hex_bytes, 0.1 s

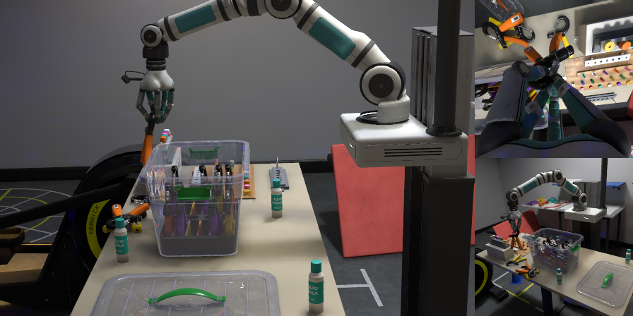R -257 428 2104, -3 100 2, 90 2 44, 16, tips 0 -27 147, 7 -3 151, 7 8 148, -5 8 148, -5 -3 150. Base. Camera 718, -1 26 97, 100 3 0

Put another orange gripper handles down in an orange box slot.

7637C26D685C858680FE5800800800800800800800800800800800800800800800800800800
